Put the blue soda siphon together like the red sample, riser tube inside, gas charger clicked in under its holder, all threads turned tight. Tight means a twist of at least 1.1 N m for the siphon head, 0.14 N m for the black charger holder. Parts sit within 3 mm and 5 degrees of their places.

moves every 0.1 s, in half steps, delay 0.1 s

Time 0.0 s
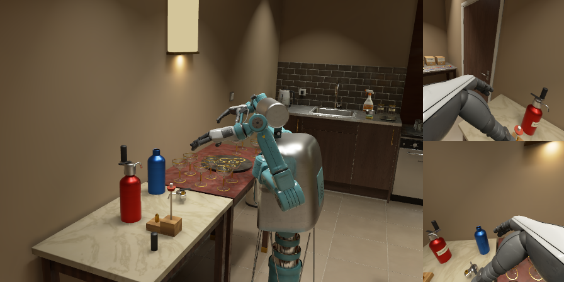C515 R526602742451563440421496561096t515488623i521606624m504606625e583608817 L499596599447563557579511561096t515512623i521394624m504394625e575631565

hold
R500496500 L500496500
R502488499e497494497 L502490499e513486500
R502478499e497486497 L502480499e523472500
R504468499e501476494 L504468499e524460498
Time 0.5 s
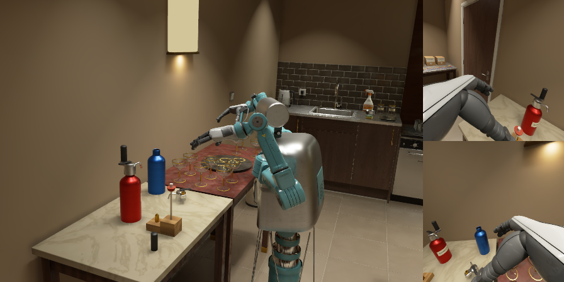C515 R526600741451563440421496561096t515488623i521606624m504606625e583607817 L499594599447563557579511561096t515512623i521394624m504394625e576630565

R504460499e501470494 L504458499e517452496
R500452500e501464492 L502450499e513446494
R499450498501500502500e504462492 L500452500501500502500e512446496
R500456500e505466493 L500458500e511452494
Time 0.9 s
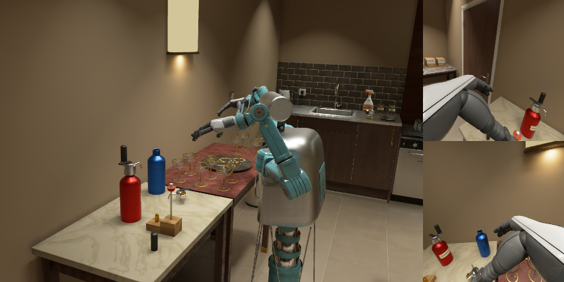C515 R526591741451563440421496561096t515488623i521606624m504606625e583601816 L500585599447563557579511561096t515512623i521394624m504394625e580620565

R500458500e506464495 L500458500e509450495
R500456500e509462495 L498456501e509448495
R500460500e507464497 L498460501e509452495
R500460500e507464497 L500458500e509452495
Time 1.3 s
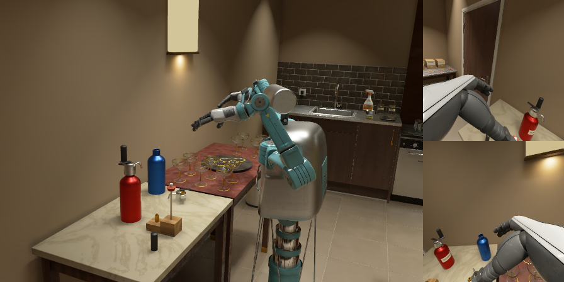C515 R527582741450563441421495561096t515488623i521606624m504606625e584593814 L500576599447563557579511561096t515512623i521394624m504394625e582609564

R500460500e507462497 L500460500e509452495
R500454500e506460495 L500454500e507448497
R500458500e505464496 L500458500e505452496
R498460501e505462496 L500458500e505452496
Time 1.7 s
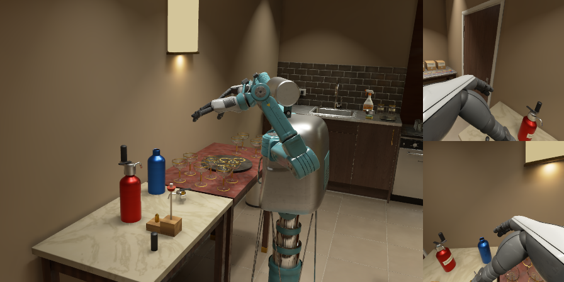C515 R527573741450563441421495561096t515488623i521606624m504606625e586585814 L500567599447563557579511561096t515512623i521394624m504394625e584599563

R498456501e507460497 L498458501e507450497
R500458500e507462497 L500460500e507450497
R500460500e506462498 L500458500500500500500e507452497
R500456500e505458496 L498456501e505448496
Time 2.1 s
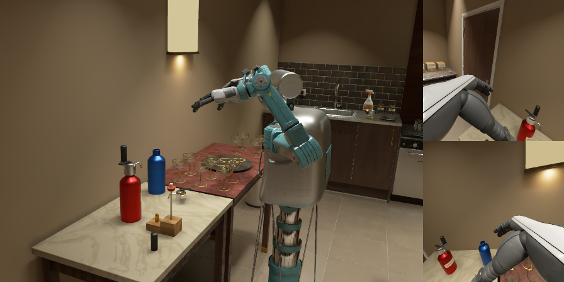C515 R526564741450563441421495561096t515488623i521606624m504606625e587577813 L500558599447563557579511561096t515512623i521394624m504394625e585589562

R498454501e505458496 L498454501e506446498
R498458501e505460496 L500456500e506450498
R500458500499500498500e503460497 L500456500e506450498
R500456500e502458496 L498456501e506448498
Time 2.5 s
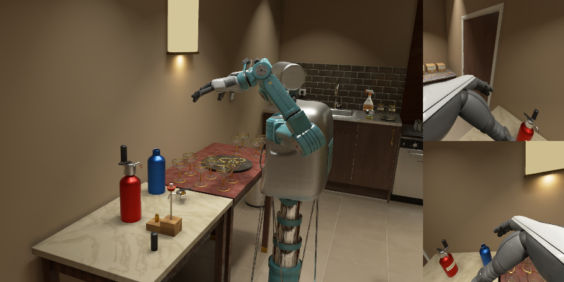C515 R526555742450563441421496561096t515488623i521606624m504606625e588569812 L500549599447563557579511561096t515512623i521394624m504394625e586578561

R497456500e503458497 L497456500e509446498
R498460501e504460499 L499460498e512450498
R500470500e506468501 L500470500e513456500
R500480500e503480500 L500480500499500498500e510470500
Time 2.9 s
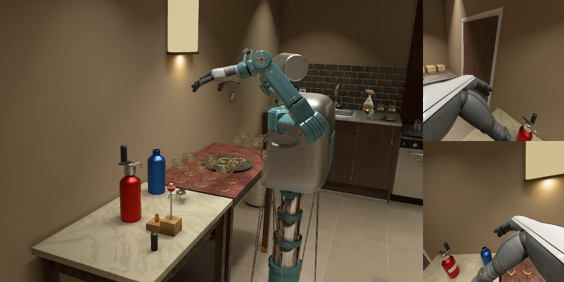C515 R526547741451563440421496561096t515488623i521606624m504606625e589560811 L499540599447563557579511561096t515512623i521394624m504394625e588567561

R498490501 Le506484501
L498496501
L498498501
hold
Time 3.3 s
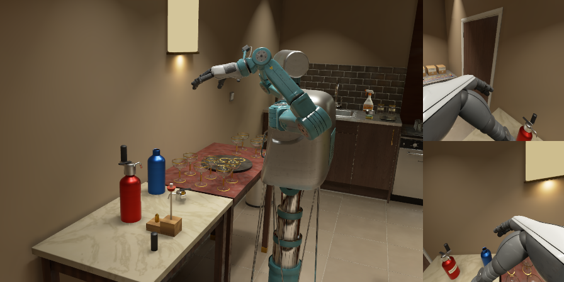C515 R526545742451563440421496561096t515488623i521606624m504606625e589558812 L499539599448564557579511561096t515512623i521394624m504394625e589563561

hold
B500502499
B501510493
R499500498 B502522483
B504535473
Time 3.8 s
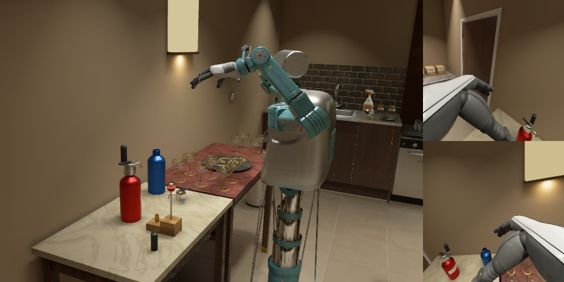C515 R526545741450563441422496562096t515488623i521606624m504606625e589558810 L497538599448564557579511560096t515512623i521394624m504394625e587563560

B505545465
B507554459
B508560454
B508562452
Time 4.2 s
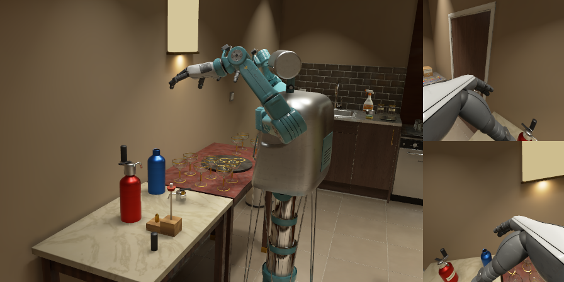C515 R521545731444563447429496571096t515488623i521606624m504606625e592558795 L477538593455564563586511551096t515512623i521394624m504394625e565563546

B508562452
B508559454
B507554459
B505545465
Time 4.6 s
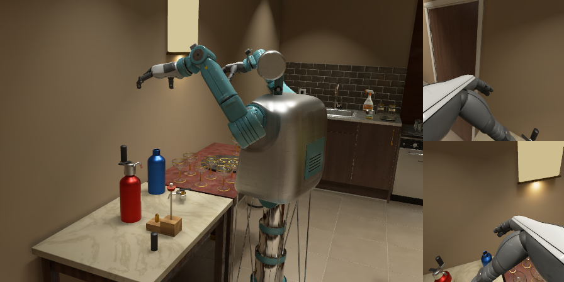C515 R514545720437563456440496580096t515488623i521606624m504606625e594558773 L450539589465564569592510538096t515512623i521394624m504394625e531563531

B504535473
B503523482
B501510491
hold
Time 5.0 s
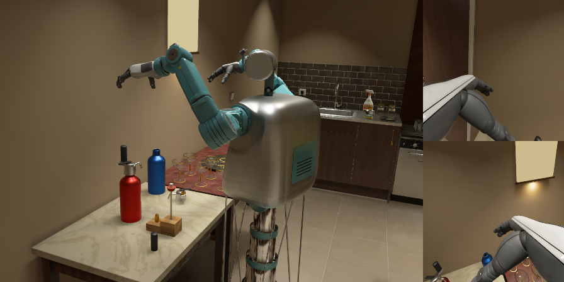C515 R509545714434564461446496584096t515488623i521606624m504606625e593558760 L436539589470564571595510531096t515512623i521394624m504394625e509563524

hold
hold
hold
hold
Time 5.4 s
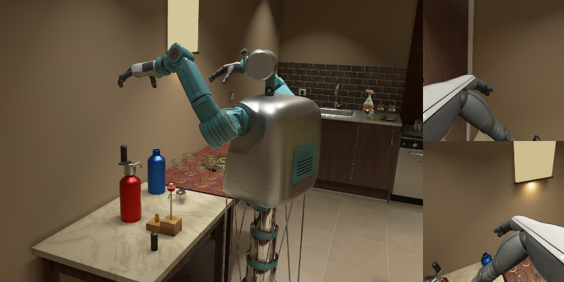C515 R510545716433563460446496584096t515488623i521606624m504606625e593558760 L437538590470564571595511531096t515512623i521394624m504394625e508563524

hold
hold
hold
hold
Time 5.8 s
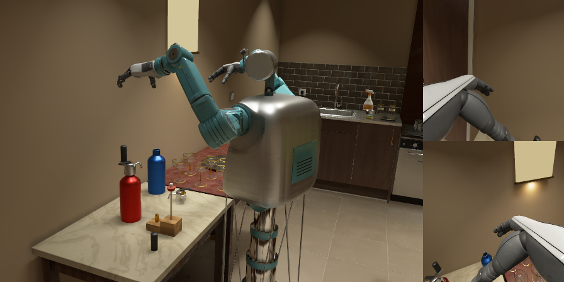C515 R510545715434563460446496584096t515488623i521606624m504606625e593558760 L437538590470564571595511531096t515512623i521394624m504394625e508563524

hold
R499500498497500500500
R497502493490498500500
R488504482480496501500e493506501
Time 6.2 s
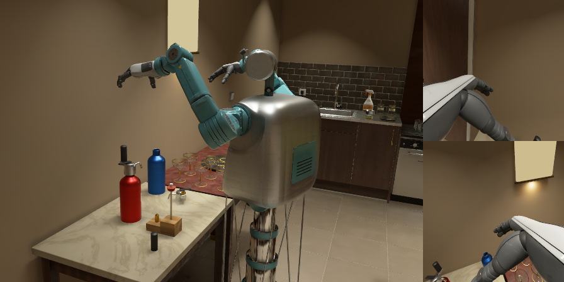C515 R510545715434563459446498584096t515488623i521606624m504606625e593558760 L437538590470564571595511531096t515512623i521394624m504394625e508563524

R481506469466492499500e490508500
R475506459452490498500e487510500
R471506451438490496500e482518499
R469502445424490492500e475520497
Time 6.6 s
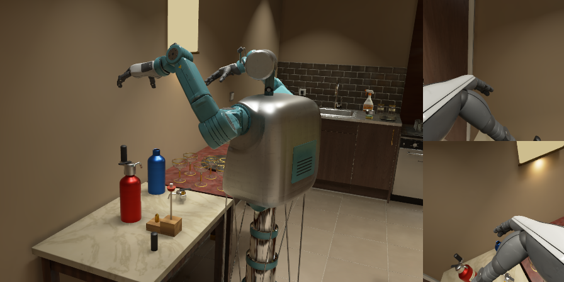C515 R505546707437550440442521579096t515488623i521606624m504606625e591559760 L437538590470564571595511531096t515512623i521394624m504394625e509563524

R467494440410490487500e472524497
R464484439398492482500e472528500
R463478445386496476500e469536497
R459468456374498468500e468540495
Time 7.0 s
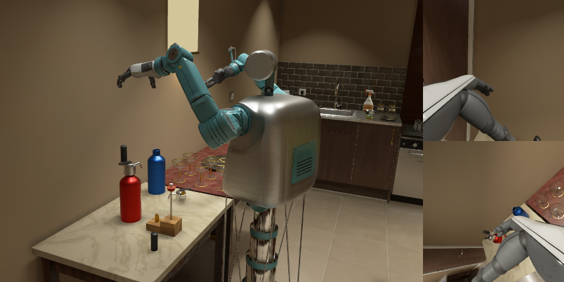C515 R499542694445506417443570543096t515488623i521606624m504606625e585564759 L437538590470564571595511531096t515512623i521394624m504394625e508563524

R453460474364498458500e469542494
R445456493356496449500e467542491
R436460516350496441500e468546489
R425470537345496435500e465552485
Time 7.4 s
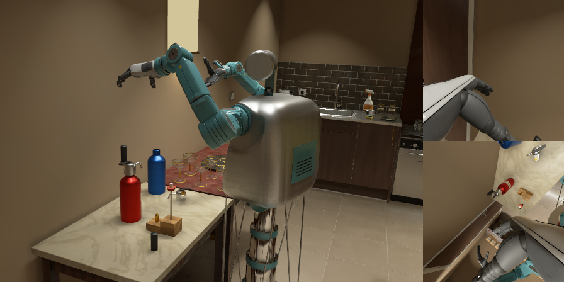C515 R488532690437450440472586457096t515488623i521606624m504606625e578572758 L437538590470564571595511531096t515512623i521394624m504394625e508563524

R414486562340496429500e465552482
R407510580337494428500e468556479
R403536596335492430500
R402566605335494432500
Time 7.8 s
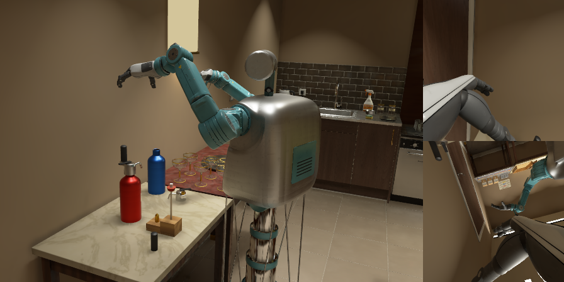C515 R469531706410456500501499400096t515488623i521606624m504606625e571583754 L437538590470564571595511531096t515512623i521394624m504394625e508563524

R405596605336496437500
R411624600338500443500e476554470
R422646591345506448500e479550471
R439660580351512453500e485546471
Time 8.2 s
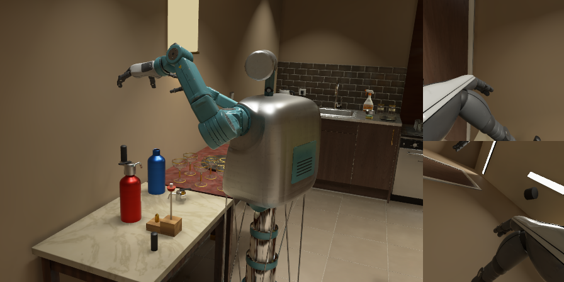C515 R449554728402515516480410461096t515488623i521606624m504606625e566594748 L437538590470564571595511531096t515512623i521394624m504394625e508563524

R455672565361518458500e486546470
R470676549373526464500e488542469
R485672535387530465500e489538470
R496660521401532469500e489532473
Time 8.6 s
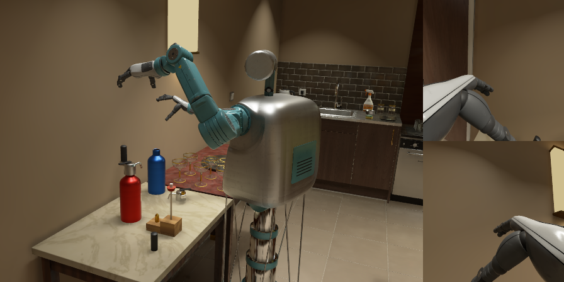C515 R441592740414550495455428553096t515488623i521606624m504606625e563604742 L437538590470564571595511531096t515512623i521394624m504394625e508563524

R506646511416532472500e491528476
R514626504430532474500e494524479
R516604497444528478500e495518481
R516582495458522483500e496514485
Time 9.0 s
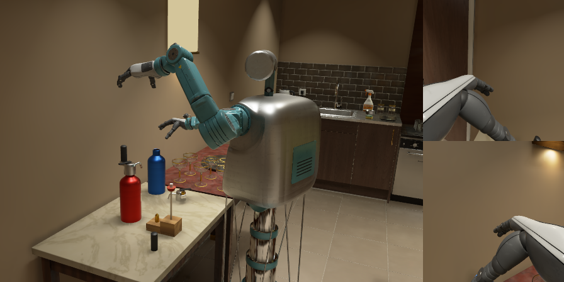C515 R442621741422560481463480590096t515488623i521606624m504606625e561610737 L437538590470564571595511531096t515512623i521394624m504394625e508563524

R512558496470516488500e497510490
R507534497484510493500e498506494
R504512499495504497500
hold
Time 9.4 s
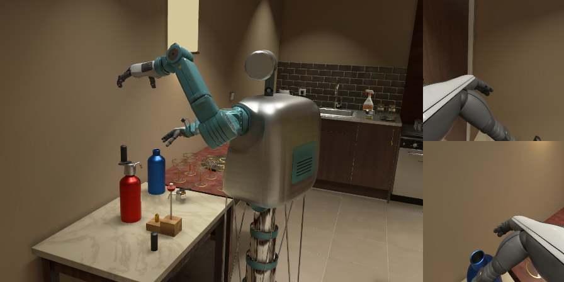C515 R445632740424561478472500596096t515488623i521606624m504606625e560613735 L437538590470564571595511531096t515512623i521394624m504394625e508563524

R500500500500500500500
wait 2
R492510499t500505501i500495501m500495500
R482522497t500510501i500490501m500489500
R478530495t500511501i500488501m500488500
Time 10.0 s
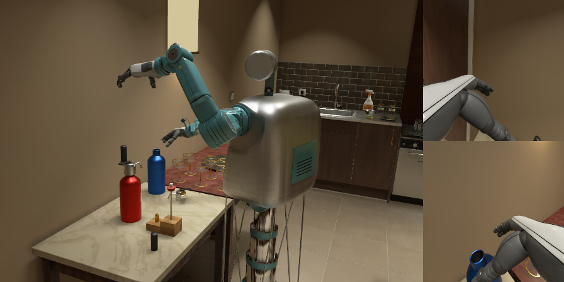C515 R444633740424561478472500596096t515489623i521604625m504605625e560613734 L437538590470564571595511531096t515512623i521394624m504394625e508563524

R477528493t500513500i500488500m500488500
R475528494t500512500i500489500m500488500
R475526494t500504500i500501500m500497500
R477524493t500511500i500494500m500496500
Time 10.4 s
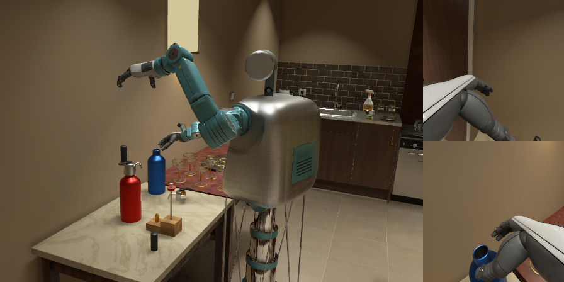C515 R439639739424561477472500596068t515505624i521588626m504589625e556613730 L437538590470564571595511531096t515512623i521394624m504394625e508563524

R478520492t500502500i500498500
R481516495t500503500m500495500
R483512495t500503500i500498500m500498500
R490508498t501518498i500489499m500495499
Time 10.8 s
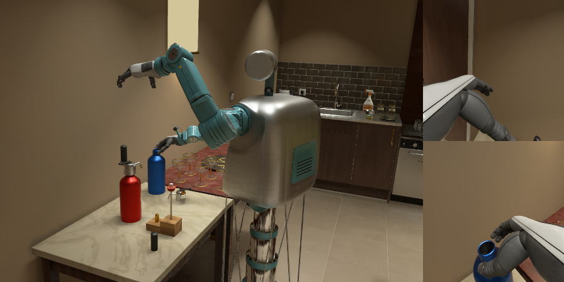C515 R435643737424561478472500596059t515511625i521585626m504585625e551613725 L437538590470564571595511531096t515512623i521394624m504394625e508563524

Rt499500500i500499500m500498500
Rt500495500i500501500
Rt500497500i500497500m500498500
Rt500499500i500495500m500495500
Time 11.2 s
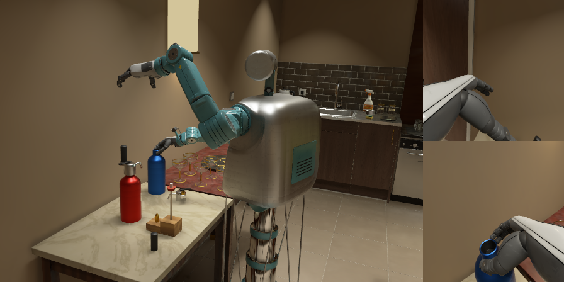C515 R434644737424561478472500596052t515515624i521582626m504582625e550612723 L437538590470564571595511531096t515512623i521394624m504394625e508563524

Ri500495500
Rt500499500i500495500m500495500
Rt500499500i500495500m500495500
Ri500495500m500495500
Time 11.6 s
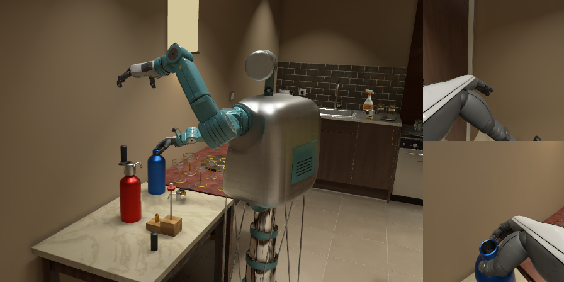C515 R434644737424561478472500596047t515514624i521575626m504577625e550612723 L437538590470564571595511531096t515512623i521394624m504394625e508563524

Ri500495500m500495500
Ri500499500m500495500
Rm500495500
Rt500505500i500496499m500499500
Rt501518497i500488497m500496498
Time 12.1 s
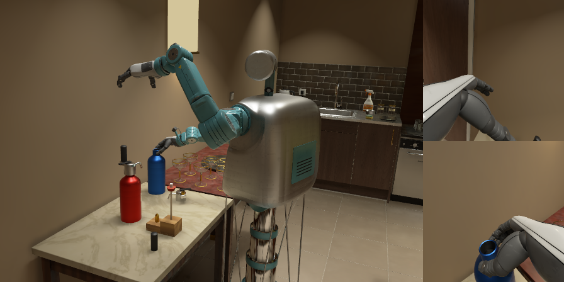C515 R434644737424561478472500596042t515513624i521572626m504570626e550612723 L437538590470564571595511531096t515512623i521394624m504394625e508563524

Rt502531493i499479494m500491497
Rt503537488i499475491m500488496
Rt503534489i499474491m500488496
Rt504537487i499471490m501486495
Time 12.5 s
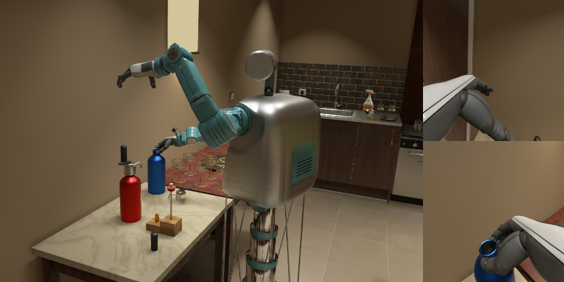C515 R434644737424561478472500596033t515521624i521569625m504569625e550612723 L437538590470564571595511531096t515512623i521394624m504394625e508563524

hold
hold
hold
hold
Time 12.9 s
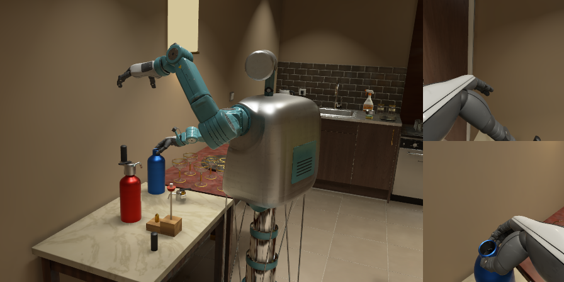C515 R434644737424561478472500596032t515521624i522568626m505568625e550612723 L437538590470564571595511531096t515512623i521394624m504394625e508563524

R499486498
R499470498
R499450498e499480518
R500430497
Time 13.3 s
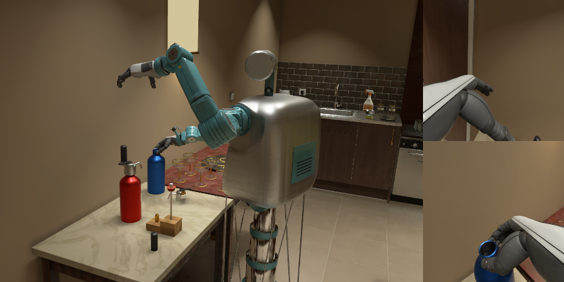C515 R434643737425562478472500596032t512520624i522567626m505567625e550612724 L436538590470564571595511531096t515512623i521394624m504394625e508563524

R508420488501496502500t509538486i498473489
R514424473500494500500
R521444450500488500500
R530470429498482501500t511538486m500488496
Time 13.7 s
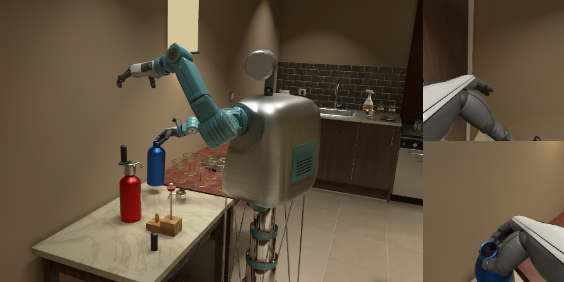C515 R434629734425562476470500595032t511520624i520567626m505567625e551608728 L436538590470564571595511531096t515512623i521394624m504394625e508563524

R536488417498478501500e526520513
R538492413498478501500e523518510
R537492411500478500500e519518505
R537494411500478500500e515518503
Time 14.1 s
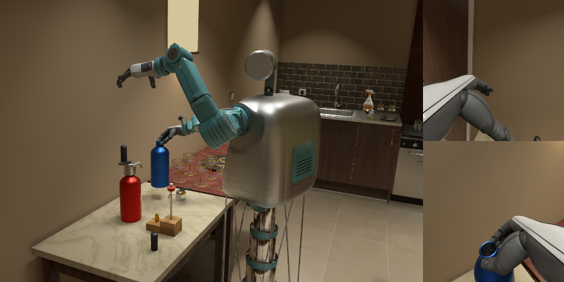C515 R441626718429562466457500590032t513520624i519567626m504567625e556612730 L437538590470564571595511531096t515512623i521394624m504394625e508563524

R537494411500478500500e513514500
R535494413498478501500e512512498
R535494413498478501500e507512497
R535498416498478501500e506512495
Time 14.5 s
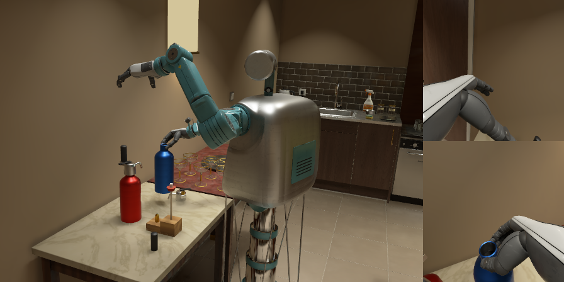C515 R449626700435562456444500583032t514520624i519567626m504566625e558615730 L436538590470564571595510531096t515512623i521394624m504394625e508563524

R529512428500482500500e508516491
R523528443500486500500e511520488
R516544466e514522489
R508548488498496501500e515522490
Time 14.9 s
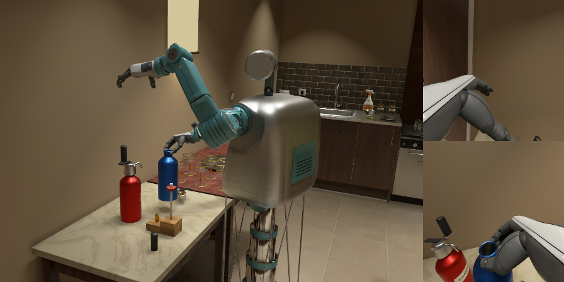C515 R455630684441562448434500575032t515520624i518567626m504566624e560619728 L437538590470564571595510531096t515512623i521394624m504394625e508563524

R503544500m500491497e514518492
R501534502e511514494
R503518500e505506496
Re500502500
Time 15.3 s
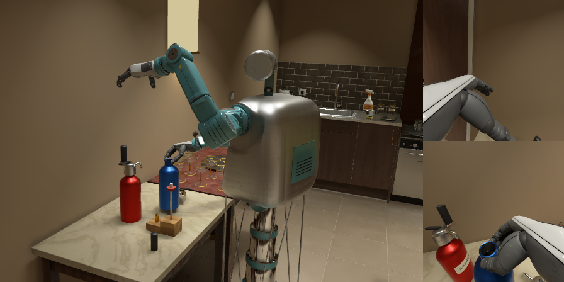C515 R455640683442562447433500574032t514520624i518567626m503566625e563623726 L436538590470564571595511531096t515512623i521394624m504394625e508563524

hold
hold
hold
hold
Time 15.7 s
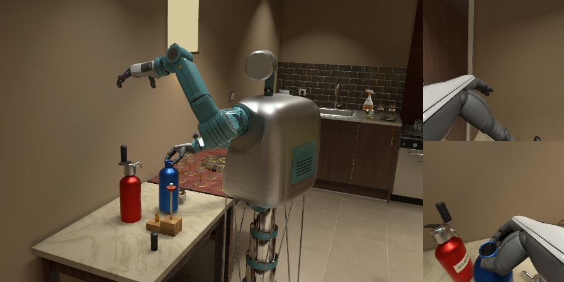C515 R456641682442562447433500574032t514520624i518567626m503566625e563624726 L437538590470564571595511531096t515512623i521394624m504394625e508563524

hold
hold
R503492500
hold
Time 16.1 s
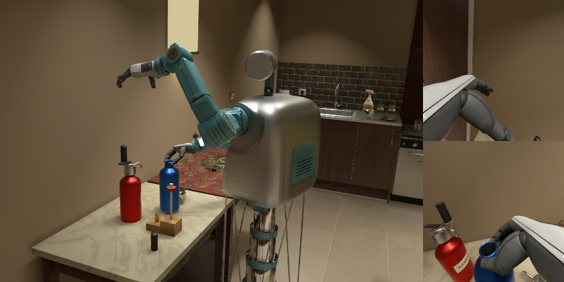C515 R456641682442562447433500574032t514520624i518567626m503566625e563624726 L437538590470564571595511531096t515512623i521394624m504394625e508563524

hold
Rt506539485i502472488
hold
R503498500502500499500
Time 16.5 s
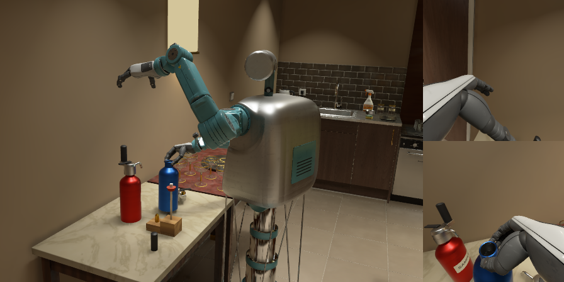C515 R456641682442562447433500574031t514520624i523567626m503566625e563624726 L436538590470564571595511531096t515512623i521394624m504394625e508563524

R503510500504500499500t505532487i493485495m502481494
R499524498506500498500t503515494i495493499m501489497
R500522497t502507498i495494499m501494499
R503526497t502502500i497493497m500496499
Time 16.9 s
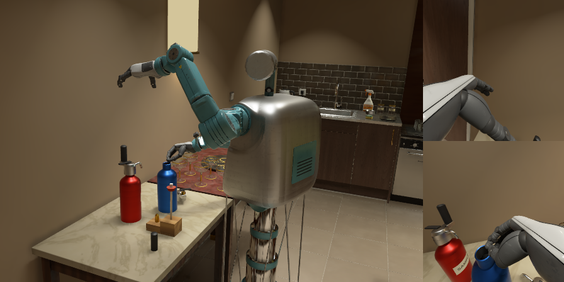C515 R456639683441562448433497574000t515548617i523550622m504557622e563623726 L437538590470564571595511531096t515512623i521394624m504394625e508563524

R502528499t501498502i499494498m500498500
R499534496t501495502i500496498m500500501
Rt500485505i500507501m500508502
Rt499474507i501519502m500513502
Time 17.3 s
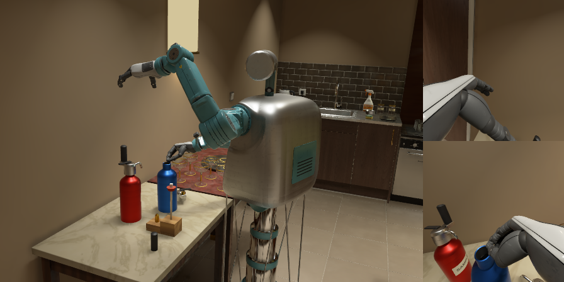C515 R456639683440562449433496574000t516548617i522553623m504556623e563624726 L437538590470564571595511531096t515512623i521394624m504394625e508563524

Rt497471507i501520501m500518501
Rt494471505i500523502m500517502
Rt493470504i500523502m500510501
Rt491471502i498513501m500503501
